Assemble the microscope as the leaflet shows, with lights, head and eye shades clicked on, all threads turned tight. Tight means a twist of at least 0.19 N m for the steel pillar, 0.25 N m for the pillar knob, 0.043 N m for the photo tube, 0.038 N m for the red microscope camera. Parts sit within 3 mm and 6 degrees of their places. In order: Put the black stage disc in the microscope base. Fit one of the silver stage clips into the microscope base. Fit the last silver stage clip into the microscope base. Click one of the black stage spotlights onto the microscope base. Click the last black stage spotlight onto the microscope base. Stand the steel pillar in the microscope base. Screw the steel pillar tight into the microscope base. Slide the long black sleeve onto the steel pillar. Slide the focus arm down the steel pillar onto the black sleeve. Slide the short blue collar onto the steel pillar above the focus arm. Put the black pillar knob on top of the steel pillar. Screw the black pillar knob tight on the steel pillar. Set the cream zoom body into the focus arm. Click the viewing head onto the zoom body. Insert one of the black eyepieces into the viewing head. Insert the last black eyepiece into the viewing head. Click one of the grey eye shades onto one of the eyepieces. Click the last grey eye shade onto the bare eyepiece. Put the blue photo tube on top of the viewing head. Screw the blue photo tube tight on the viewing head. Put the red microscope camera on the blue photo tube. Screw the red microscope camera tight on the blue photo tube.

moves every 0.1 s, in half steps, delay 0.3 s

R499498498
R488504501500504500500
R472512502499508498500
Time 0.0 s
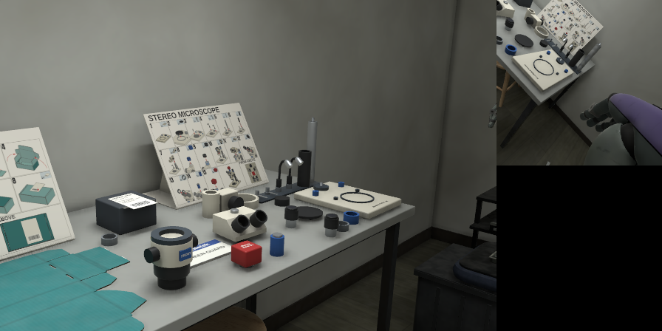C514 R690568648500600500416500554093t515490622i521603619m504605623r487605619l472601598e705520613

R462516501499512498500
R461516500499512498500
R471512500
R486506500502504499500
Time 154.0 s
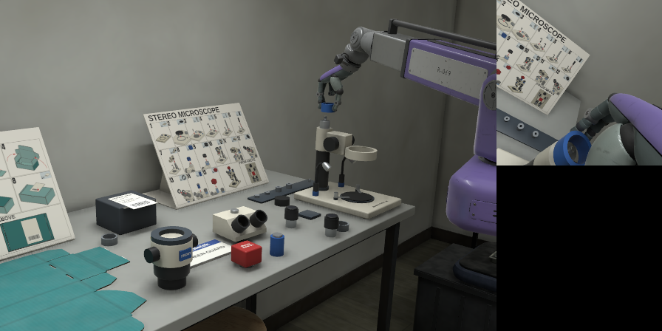C514 R559560677499600500441499581036t515519622i524571623m506570623r492528564l483531556e587513633

R500522500502502499500
hold
hold
hold
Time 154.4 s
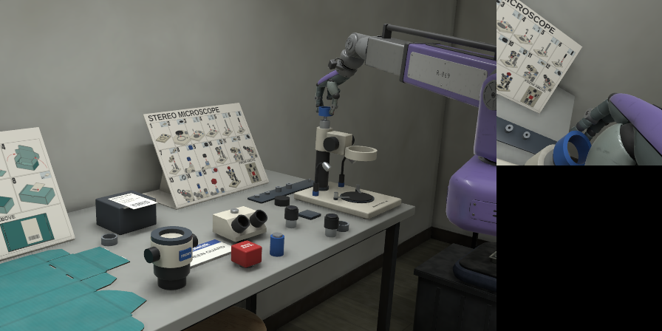C514 R558565682499600501446499584036t515519622i524571623m506570623r492528564l483531556e585517636

R502504499499500503500
R502510499
R502516499499500503500
R502518499
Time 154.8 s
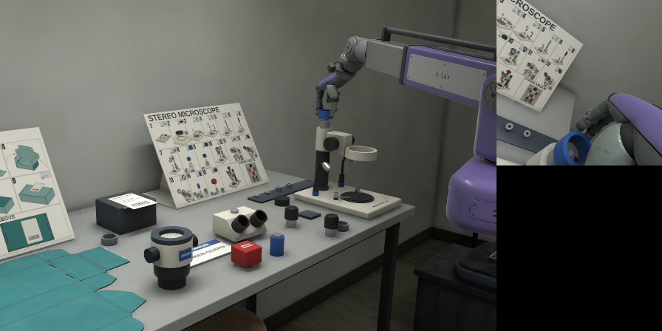C514 R558567682499600501447499585036t515519622i524571623m506570623r492528564l483531556e585519636

R502522499
R502524499
R501522497
R501514497
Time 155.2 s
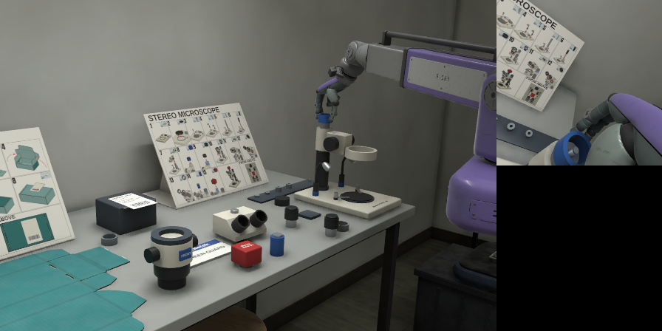C514 R558570682497600501447498585036t515519622i524571623m506570623r492528564l483531556e586522636

R502506499
hold
hold
hold
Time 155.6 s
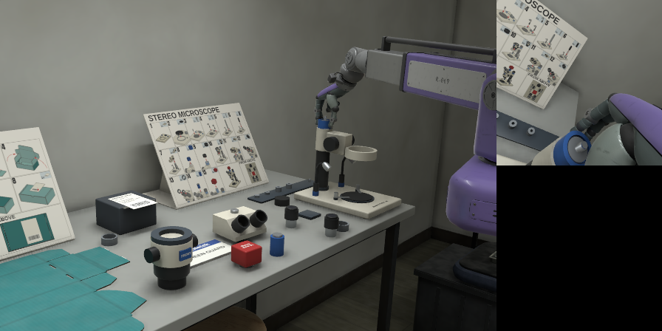C514 R558574681497600501447498585036t515519622i524571623m506570623r492528564l483531556e586525636

Rt500508499i499495499m500496499
Rt499500500i499500500m500500501r500500499
Rt500499500i500501500m500501500r500500499
Rr499500500
Rt500499500i500501500m500501499r499500500
R499500498i500501500m500501500r500500499
Rt500495500i500505500m500505500r500500501l500500501
Rt500493500i500510500m500510500r500502505l500500502
Rm500509500r500501505l500500509
Rt500498500r500503507l500501510
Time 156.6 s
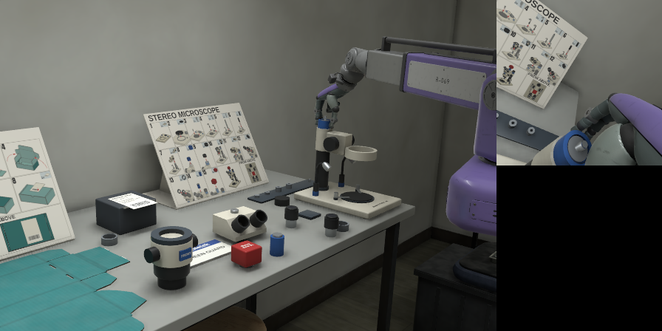C514 R558575682497600501447498585041t515517622i524573623m506572623r491528565l483531557e586526636

Rt500501500r500501504l500501508
R502498499t500502500r500501503l500501504
Rr500501503
Rr500501503l500501502
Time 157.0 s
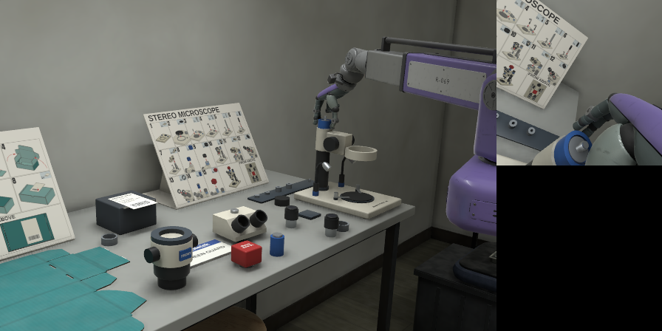C514 R558575682497600501447498585056t515510622i524583623m506582623r492530572l482531564e586526636

R502496499l500501502
R502482499l500500503
R498470497t500498500i500501500m500503500
R482468491500502500500
R462478483500504500500m500502500
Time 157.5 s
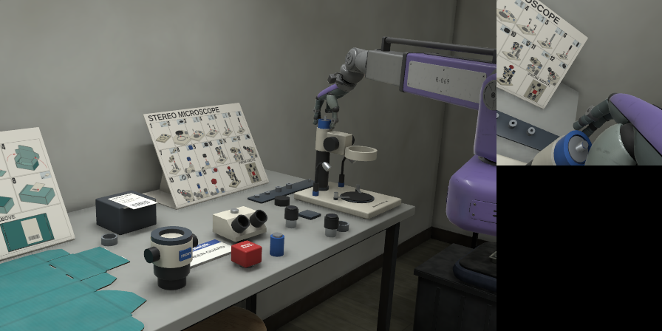C514 R558575682497600501447498585055t515512622i524583623m506582623r492531577l482532568e586526636

R439498471499504498500
R429518459499504498500
R427548450499506498500
R436574445
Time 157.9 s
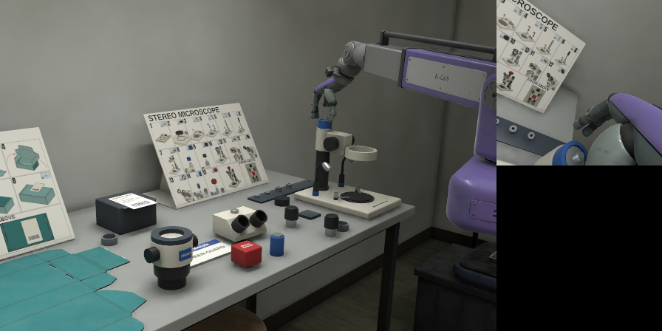C514 R555569680497600500448498585058t515511622i524584623m506585623r492532578l482532570e583521634

R445594443500504500500
R449606443502504499500
R451612449
R451612453499502498500
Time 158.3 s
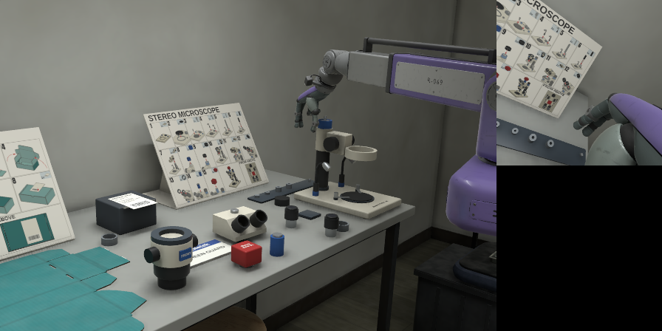C514 R541578671499600500451500587059t515510622i524584623m506585623r492532578l482532570e570528626

R458604463
R466594472500502500500
R480580482
R490566490
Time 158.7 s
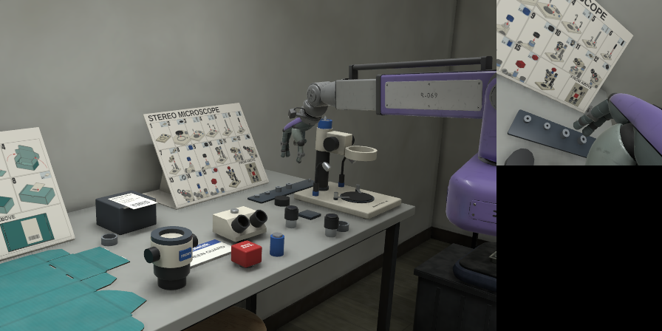C514 R531600661500600500453500588059t515510622i524584623m506585623r492532578l482532570e561547617

R497548495
R499532498
R502516499
hold
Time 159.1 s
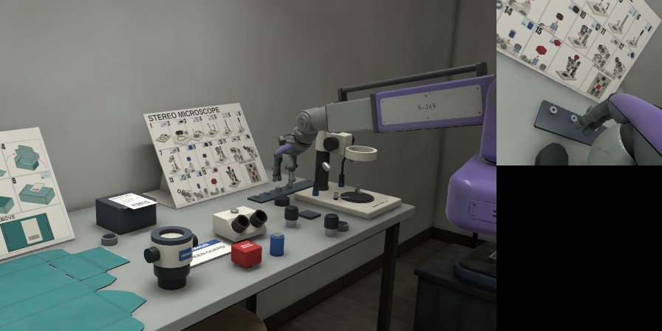C514 R526618657500600500453500589059t515510622i524584623m506585623r492532578l482532570e556561614

hold
hold
hold
R502516499
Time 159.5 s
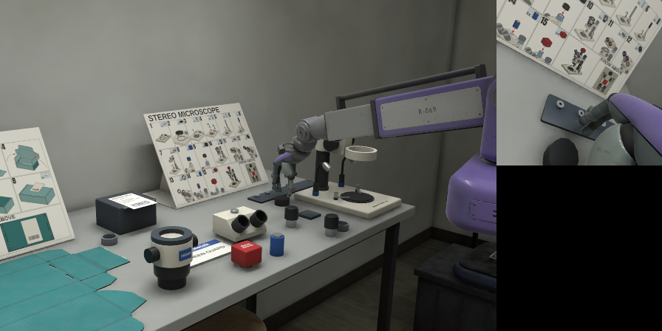C514 R525622657500600500453500588059t515510622i524584623m506585623r492532578l482532570e556565614

R500534500
R501542502
R502536499t500502500i500501500m500498500
R502522499t500505500i500498500m500495500
R502510499t500505500
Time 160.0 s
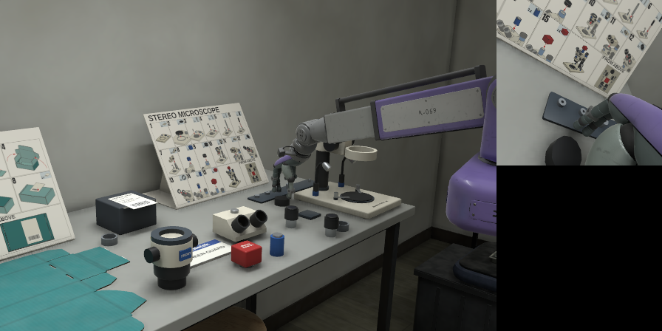C514 R525625657500600500453500588059t515510622i524584623m506585623r492532578l482532570e556568614

Rm500495500
Rt500502500i500499500m500495500
Ri500499500m500495500
Rt500502500m500495500
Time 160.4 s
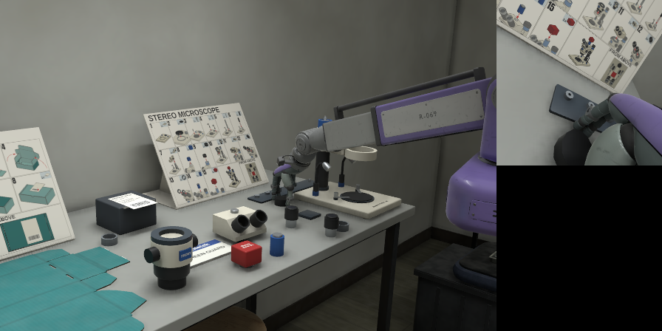C514 R525631657500600500453500588052t515514622i524583623m506581623r492532578l482532570e556573614

Rt500502500i500499500m500495500
Rt500502500m500495500
Rt500498500m501500500
Rm500501500
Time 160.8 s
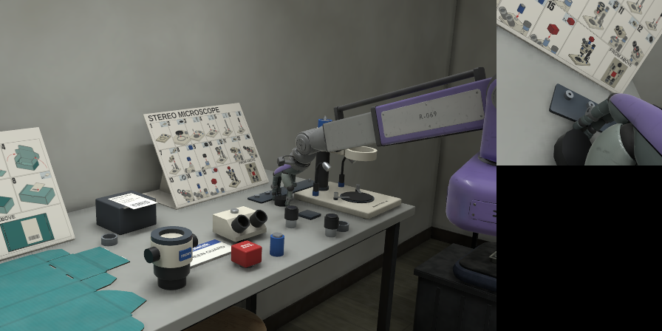C514 R526631657500600500453500588046t515516622i524581623m506575623r492532578l482532570e556573614

Rt500506499i500501500m500496499
Rt501514497i499497500m500491498r500499496l501500497
Rt501519496i499494500m500489497l502499496
Rr500499496
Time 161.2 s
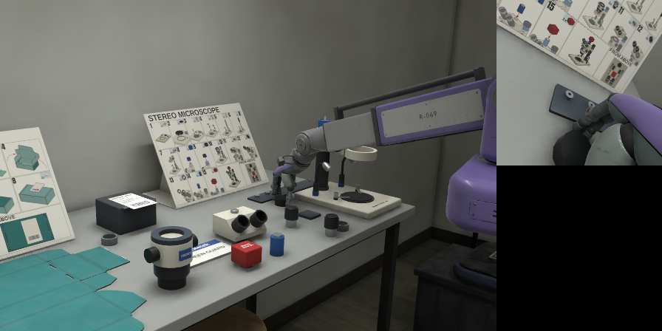C514 R526631657500600500453500588047t515515622i524581623m506574623r492532578l482532570e556573614

Ri500495499m499487496r500499496l502499496
R502488499t500519496i500494499m499483496r500499496l501499496
R502470499r500499496l501499496
R507446503m500484495r500499496l501500496
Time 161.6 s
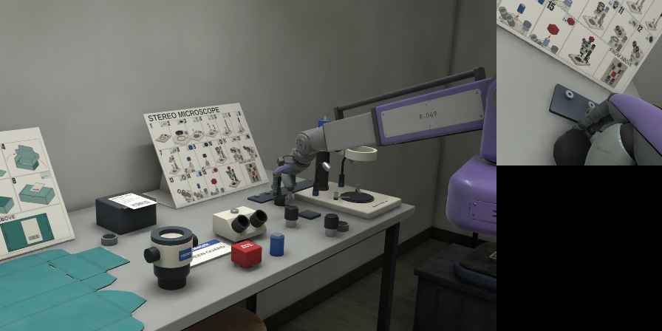C514 R526631657500600500453500588040t516520622i523577623m506573623r492530574l483531566e556573614

R512424507t500520495r500499496
R522404514500498500500r500499496l500500498
R532388519500496500500r500499496l500500498
R540378523500496500500
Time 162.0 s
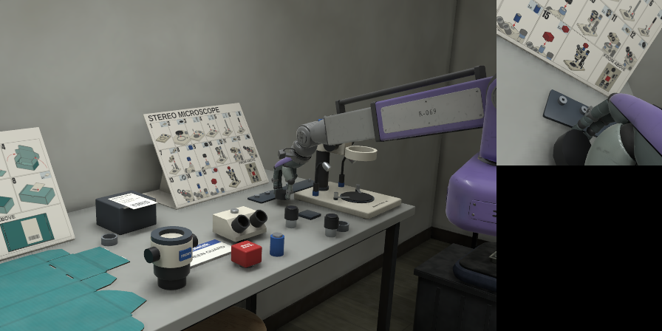C514 R526624657500600500453500589039t516519622i523575623m506572624r492529570l484530560e556568614

R544376526502496499500r500500497l500501499
R544376528502496499500
R544378528
R543378531500498500500r499501498
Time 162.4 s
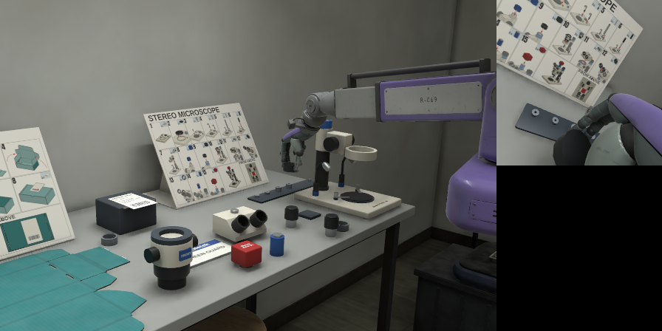C514 R533602661500600500452500588039t516519622i524575623m506572624r492528566l483530558e562551617

R547380533500496500500
R550394538
R556414544502496499500
R559438547
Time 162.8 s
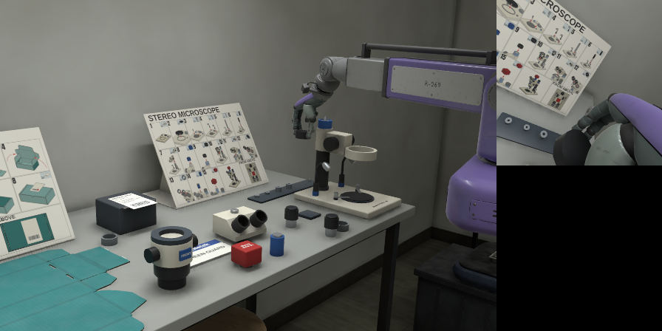C514 R541577667500600501450499586039t516519622i524575623m506572624r492529565l483531557e569530621

R558458545
R548480538500498500500
R536502528
R523516516
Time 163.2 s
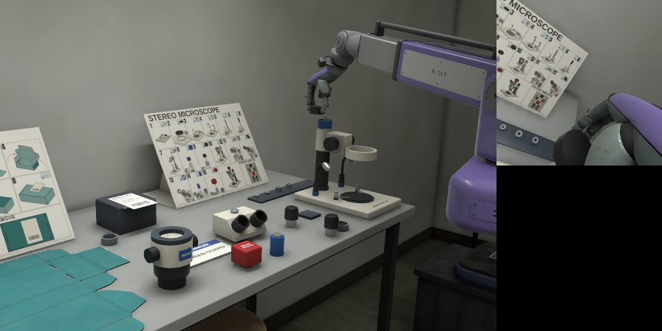C514 R552561676501600501448499585039t516519622i524575623m506572624r492529564l483531557e578515629

R512522507
R503518501
hold
hold
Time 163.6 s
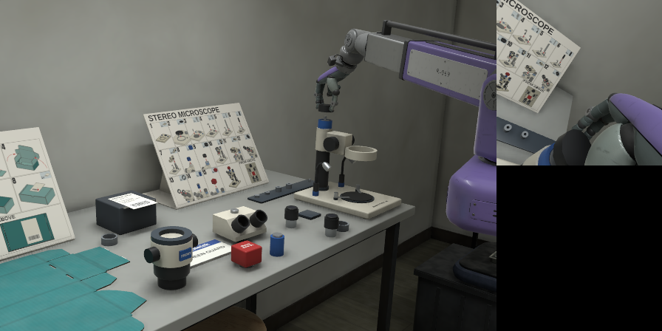C514 R559562681501600501447499585039t516519622i524575623m506572624r492529564l483531557e584514635

R501498497
hold
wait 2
R500500500
R500504500t499520495i499496500m500483494r500500498l501500500
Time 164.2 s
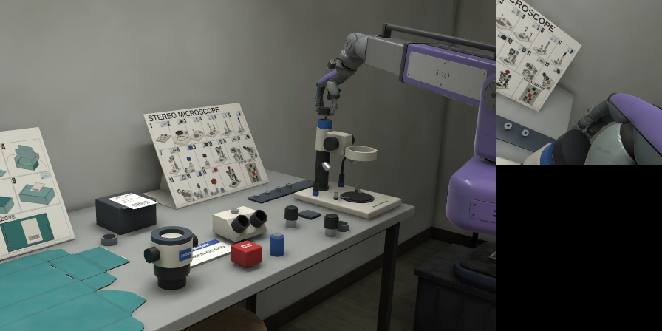C514 R559564681501600502447499585039t516519622i524575623m506572624r492529564l483531557e585517635

R499506498
R501508497
R501508497
R502506499
R500504500
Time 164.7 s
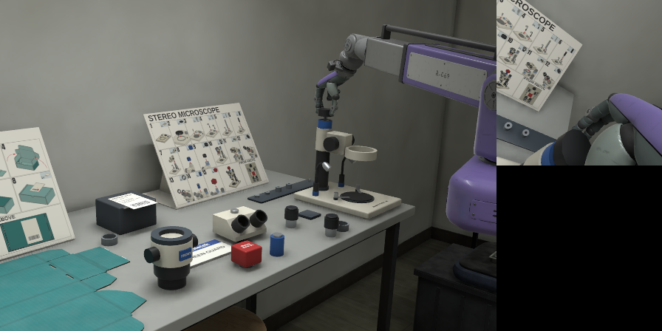C514 R558565681501600501447499585039t516519622i523575623m507572624r492529564l483531556e585517635

R500506500
hold
R502498499
Rm499484495
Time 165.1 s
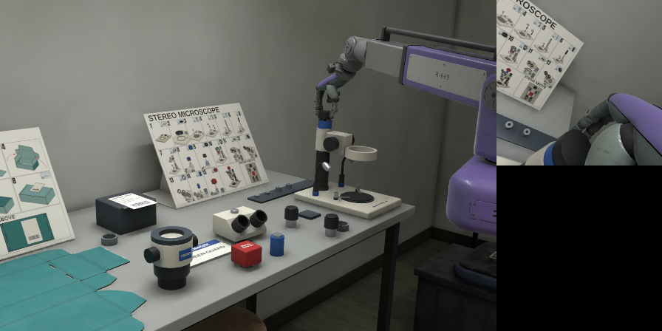C514 R558567681501600501447499585039t515519622i523575623m507572624r492529564l483531556e584519635

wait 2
Rm499483494
hold
R502498499500504500500i500497499m499484494
R502498499500522500500t500519496
R502498499500548500500
R502500499500582500500t500518496i499498500m500485495
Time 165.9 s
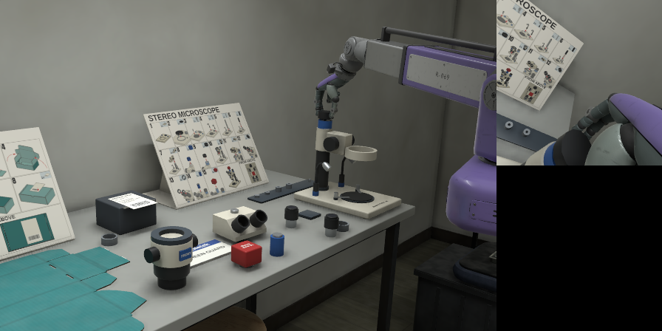C514 R558567681501600502447499585039t515519622i523575623m507572624r492529564l483531556e585519635

R502500499500606500500
R502500499502618499500
R502498499501622497500t500517496m499485495
R500498500501624497500
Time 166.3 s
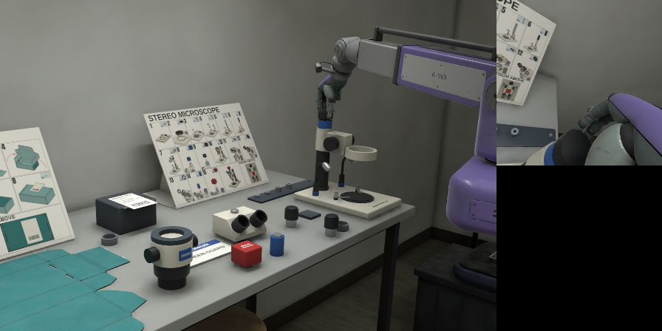C514 R559567681501600501484499599040t515519622i523576623m507572624r492529564l483531556e578519632

R500500500499626498500
R502500499499624498500
R502500499499618498500t501513497i500499500m499488496r500500499
R500498500499598498500t500505499m500496499
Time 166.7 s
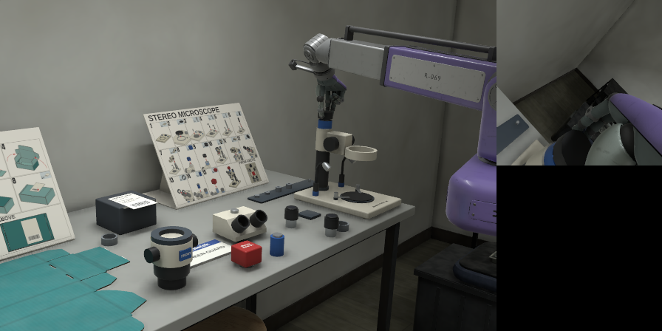C514 R559567681501600500563499577040t514519622i523575623m507572624r492529564l483531556e559519634

R500498500497576499500t501500500i500501500m500501500r499500500
R502498499497544499500t501500500r499500500
R502500499497514499500t501499500i500501500m500501500r500500499
R501500497498480501500t501499500i500502500r500500499
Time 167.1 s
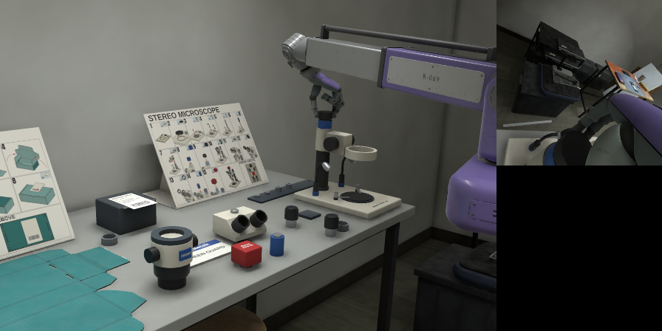C514 R559567681501600500599499515041t513518622i523576623m507573624r492529564l483531556e545519650

R499500498501448502500t501497500i500504500m500502500
R499498498502414503500t501495500i500506500m500507499r500500503l500500504
R501498497501388502500t500497500m500508499l500500505
R503496498500374500500t500499500m500505499r499501509l500501509
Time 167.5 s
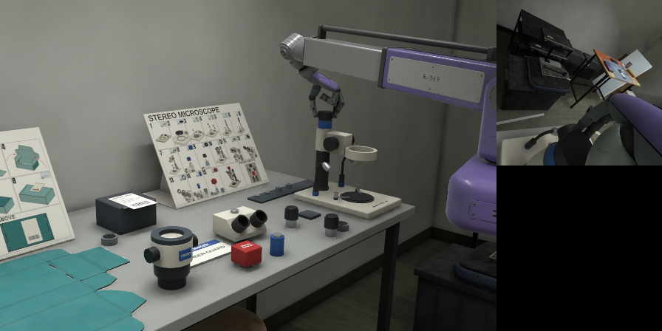C514 R559567681501600499599499511044t514516622i523577623m507575624r492529564l483531556e543519654

R503496498501370502500i501500500l500501506
R502498499501368502500m500499500r500501504l500500503
R502498496501368502500r500501503l500500505
R503496498502370503500i500499500r500501503
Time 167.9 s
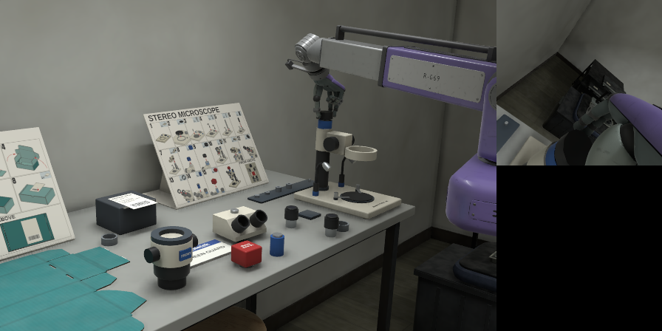C514 R558567681501600499564500577054t515513622i523583623m507582623r492529571l482531563e553519638

R503496498502370503500r500501503
R503496501501370504500r500501502l500501502
R501496502501372504500l500501502
R502496503501370504500
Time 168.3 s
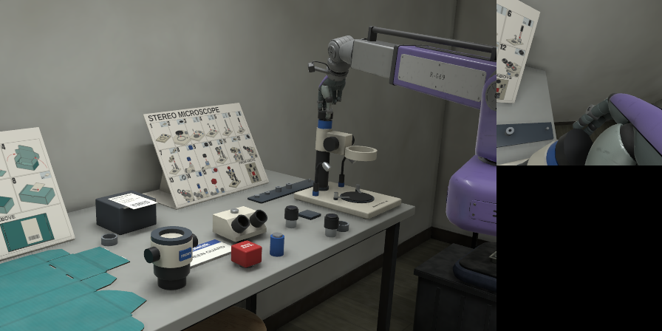C514 R558567681501600499480501598053t515513622i524582623m507581623r492531577l482531568e574519631

R503496501501374504500t500502500i500497500m500498500l500501501
R503496501498392504500t500505500i500494500m500495500
R500496500498424504500i500494500m500495500
R500498500498480501500i500495500m500495500
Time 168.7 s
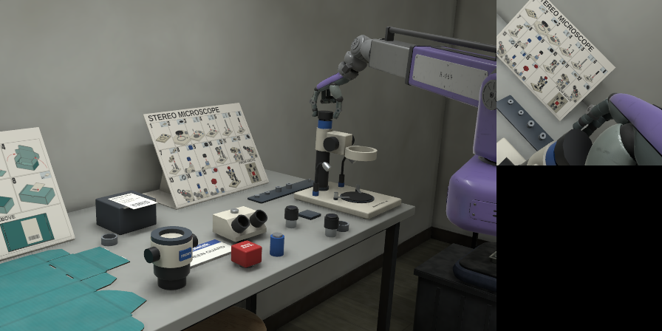C514 R559567681501600500412501547053t515513622i524581623m507581623r492531578l482532570e590519644

R502498499498534501500i499500500m500495500
R502498496498584501500t500501500i500501500m500499500
R501498497500612500500t500502500
R501498497502626499500t501500500m500499500
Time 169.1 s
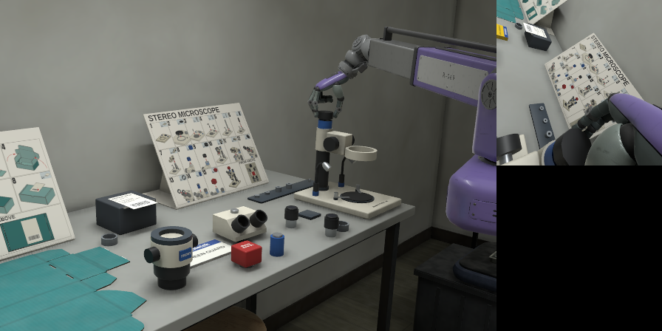C514 R558567681500600500401500512043t515518622i524576623m507576623r492531578l482532570e592519658

R499496498502630499500t502506499i500497500m499495499r500500499l501500500
R501496497503630501500t501512497i499493499m499492498r500499496l501499496
R499496498504630499500t501515496i499492499m499490497l502499496
R499496498503628498500m500492498r500499496l502499496
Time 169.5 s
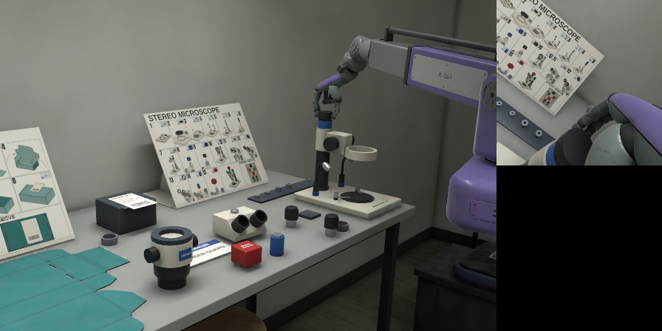C514 R559568681500600498436501577043t515518622i524577623m507576623r492531578l482532570e588519641

R498496501503628498500t502515497i499492500m500491498r500499496l501499496
R500496500502630499500r500499496l501499496
R500496500501632497500t503515497i499493499r500499496l501499496
R498496501501632497500m500492498r500499496l501500496
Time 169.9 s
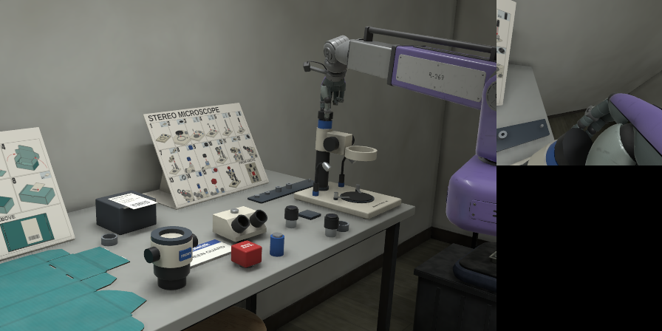C514 R559568681499600499518501598039t514521621i524575623m506574623r492530574l483531565e571519631

R498496501499626496500t502512497i499495499m500494498l500500498
R501496502499604498500t501504499i500499500m500498499r500500501l500500501
R501496502499580498500t501500500i500500501m500501500
R503496501499546498500t501499500i500501500r500501502l500500502
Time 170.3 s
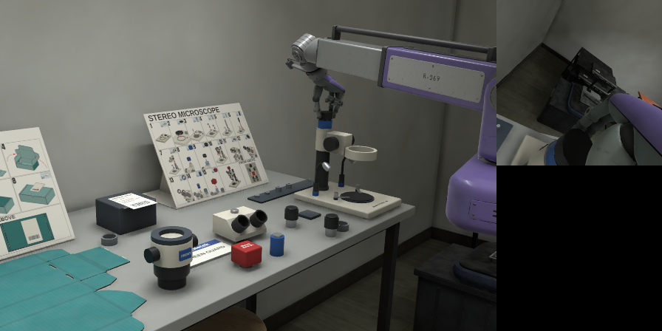C514 R558568681499600501588501547039t513520622i524574623m506574623r492529570l484530560e551519640

R500496500499516498500i500501500m500501500
R502496499497480499500t501500500i500501500
R502498499500448500500t502498500i500503500m500503500
R502498499500414500500t502494500i500507500m500507500r500500502l500500503
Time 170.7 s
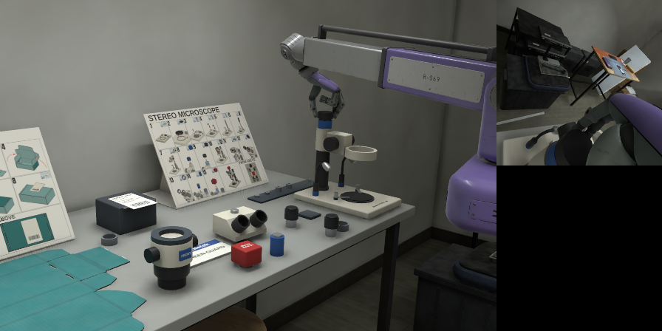C514 R558567681500600501600500502042t512518622i524576623m506575623r492530571l483530562e544519654

R501498497500388500500i500505500r499501503l499501504
R503498498500374500500t501498500m500503500l499501505
R503498498501372502500r500501503l500501503
R502496499501370502500l500501502
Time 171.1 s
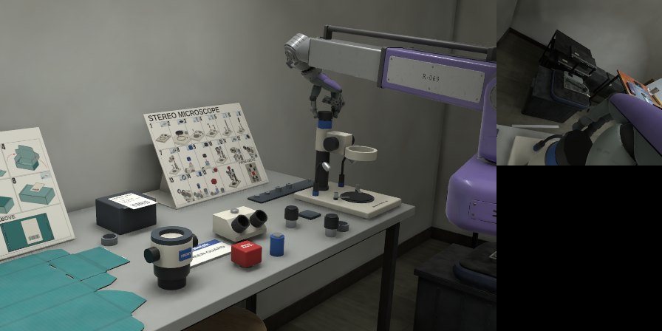C514 R558568681500600500590500543051t514514622i524581623m506581623r492530573l483530563e546519647

R502496499502370503500r500500502l500501502
R503496498502370503500l500501504
R503496498502372503500
R503496501502372503500
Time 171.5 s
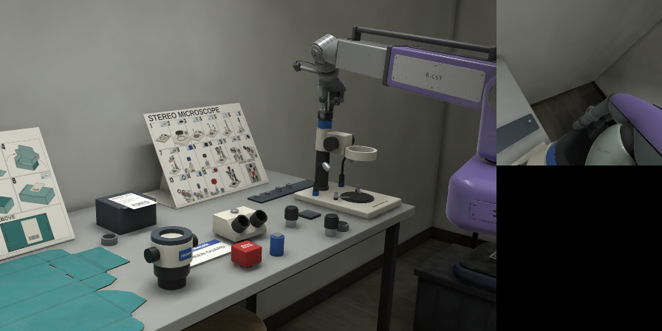C514 R558568681501600498524501597053t515514622i524582623m506582623r492531577l482531567e564519632

R503496501501370504500
R503498501501370504500
R501496502498374504500t500501500i500502500m500498500
R501496502498394504500t500504500i500499500m500495500
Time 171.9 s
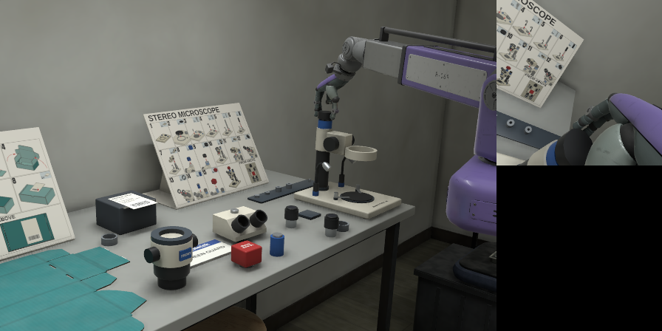C514 R558568681502600500440501580053t515514622i524582623m506582623r491531578l482532570e583519635

R501496502498422504500m500495500
R502498499499456503500t500503500m500494500
Rm500494500
Rt500501500i500499500m500494500
